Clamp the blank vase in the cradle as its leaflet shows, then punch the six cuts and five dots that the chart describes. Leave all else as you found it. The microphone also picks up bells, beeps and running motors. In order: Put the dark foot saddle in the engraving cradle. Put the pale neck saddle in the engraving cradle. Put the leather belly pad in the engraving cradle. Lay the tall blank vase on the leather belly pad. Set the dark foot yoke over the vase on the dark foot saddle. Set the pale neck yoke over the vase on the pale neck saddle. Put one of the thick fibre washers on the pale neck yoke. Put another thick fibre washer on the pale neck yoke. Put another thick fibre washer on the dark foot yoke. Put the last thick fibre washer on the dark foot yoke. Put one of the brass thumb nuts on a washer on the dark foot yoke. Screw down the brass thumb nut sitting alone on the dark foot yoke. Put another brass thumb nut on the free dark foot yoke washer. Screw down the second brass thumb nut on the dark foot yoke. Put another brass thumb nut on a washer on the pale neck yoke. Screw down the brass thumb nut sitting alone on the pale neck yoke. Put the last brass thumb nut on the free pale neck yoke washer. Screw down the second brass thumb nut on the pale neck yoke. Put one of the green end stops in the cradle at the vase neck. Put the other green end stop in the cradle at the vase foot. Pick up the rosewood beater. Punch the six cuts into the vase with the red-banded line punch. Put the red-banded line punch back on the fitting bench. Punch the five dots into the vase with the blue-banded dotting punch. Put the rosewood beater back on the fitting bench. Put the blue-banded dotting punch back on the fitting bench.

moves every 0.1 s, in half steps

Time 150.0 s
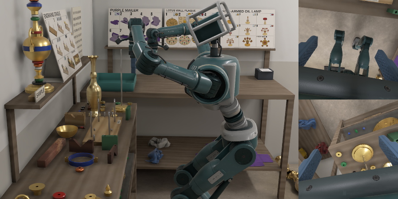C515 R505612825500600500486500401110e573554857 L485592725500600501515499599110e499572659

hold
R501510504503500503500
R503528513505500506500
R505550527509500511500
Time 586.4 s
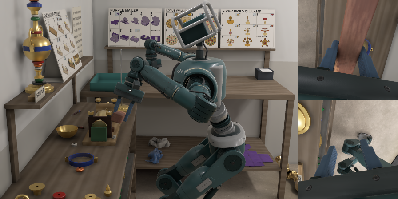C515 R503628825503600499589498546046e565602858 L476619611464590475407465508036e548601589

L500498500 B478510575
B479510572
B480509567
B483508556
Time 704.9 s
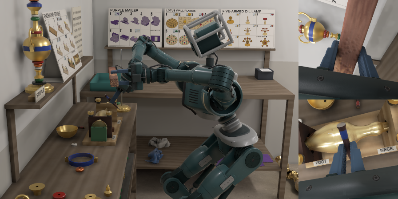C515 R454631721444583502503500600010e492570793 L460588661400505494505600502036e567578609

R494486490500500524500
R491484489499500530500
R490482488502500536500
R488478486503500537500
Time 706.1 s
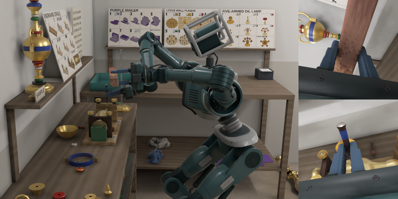C515 R449620714403522502502501600010e499563773 L460588661400505494505600502036e567578609

R492526509502500517500
R494528508501500510500
R497524503
R498518501
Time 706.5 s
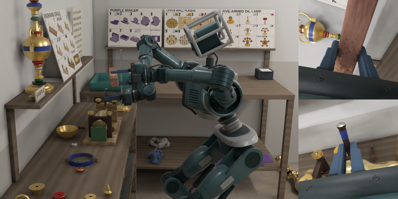C515 R447625715401514502502500600010e497567769 L460588661400505494505600502036e567578609

R498512501
R498510501
hold
hold
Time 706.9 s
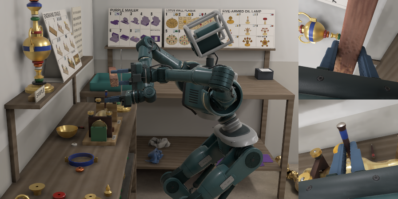C515 R447627715401513503503500600010e496568768 L461588661400505494505600502036e567578609

hold
L490500516500504503500
L481498533500508506500
L469498553499512508500
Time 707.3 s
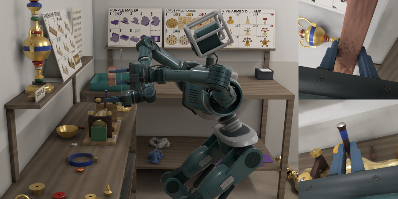C515 R447627715401513503503500600010e496568768 L458588665400503498503600501036e564578610

L462498567498516510500
L454498582498518513500e431492533
L451500587499520514500e426496537
L456512580499518511500
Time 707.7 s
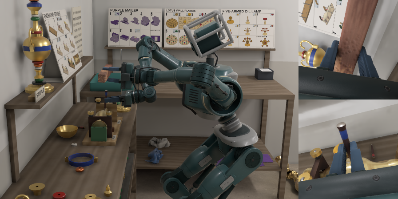C515 R447627715401513503503500600010e496568768 L448588682401494511494600500036e550577617

L463528564499516511500
L476548537
L486562512
L494564502e477534501
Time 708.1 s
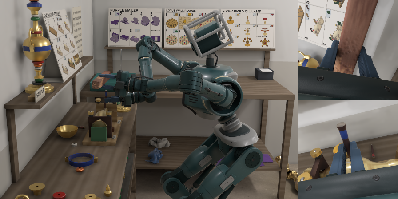C515 R447627715401513503503500600010e496568768 L444598688402490516490599500036e540584620

L493560501e483528499
L496544501e487522500
L496528498
L498514501
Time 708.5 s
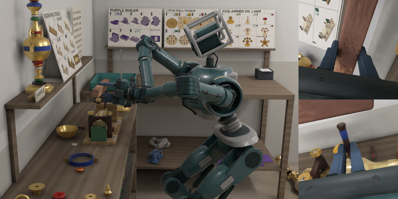C515 R447627715401513503503500600010e496568768 L443606689402490516490599500036e537589620

hold
L500500500
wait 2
L500504500
L499508498
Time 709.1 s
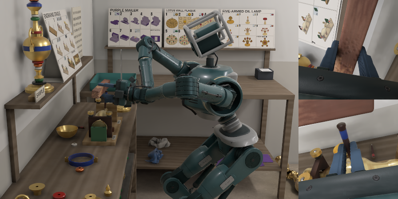C515 R447627715401513503503500600010e496568768 L443607689402490516490600500036e536589620

L499510498
L497510500
L497510500
L498510501
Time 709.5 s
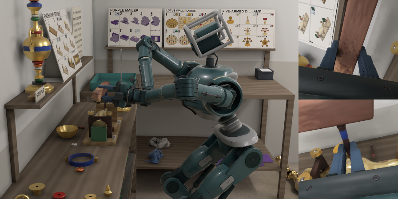C515 R447627715401513503503500600010e496568768 L442609689402490516490599500036e536591620

L500512500
R500500500500500500500 L500500500500500500500
hold
hold
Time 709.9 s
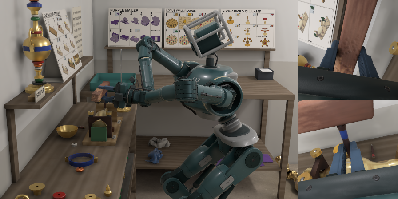C515 R447627715401513503503500600010e496568768 L442610688402490516490600501036e535592620

hold
hold
hold
R499502498 L503472500497502500500
R499504498 L506444500
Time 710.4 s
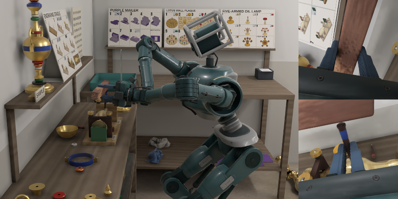C515 R447627715401513503503500600010e496568768 L443606689402490517490600500036e536591620

L507418499500500500500e527450501
L507414499e528446505
L506420500
L504438499
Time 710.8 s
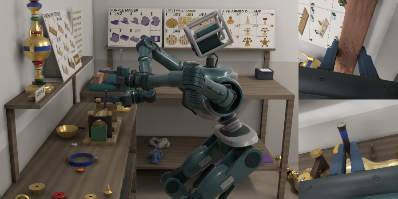C515 R447627715401513503503500600010e496568768 L444590689402491517491600500036e542580620

L502466499
hold
L500500500
hold
L497518500
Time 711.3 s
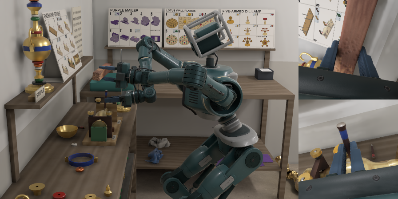C515 R447627715401513503503500600010e496568768 L445587689402491517490600500036e543579620

L486610499e462560496
L480700499e436614497
L493596501e470554499
L513382500e538434501
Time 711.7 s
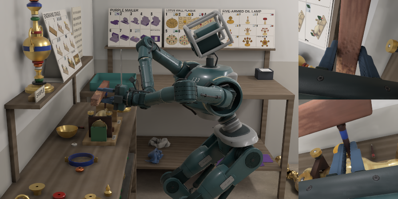C515 R447627715401513503503500600010e496568768 L442611688402490516490600502037e535592620

R500500500 L517314504497500500500e559390507
R500492500 L503394500499500496500e533434511
R492486499500500494500 L483480499501500492500
R483488502500500487500 L479498500501500492500
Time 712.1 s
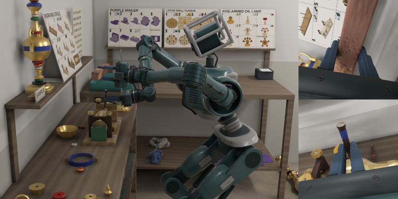C515 R447626715401515502502500600010e496567769 L443587688402493516493600500036e543577621

R483494502500500487500 L480498501500500494500
R492500499499500493500 L482500500500500494500
R499506498 L489502499500500494500
R500508500 L494498500
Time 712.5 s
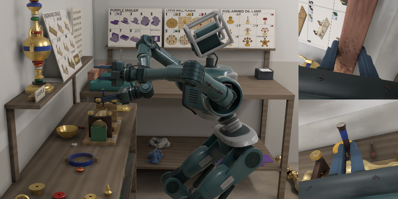C515 R444625715402521503503500600010e496567772 L439587688401497517497600500036e542576623

R501508502
R500510500
hold
hold
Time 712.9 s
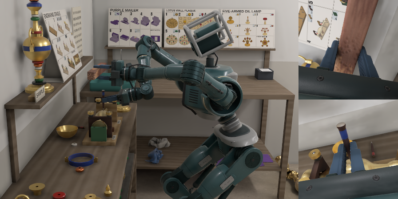C515 R444627715402520503503500600010e495568771 L439587689401498517498600500036e542575623

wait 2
R500504500
R500496500
R500488500
R501486502
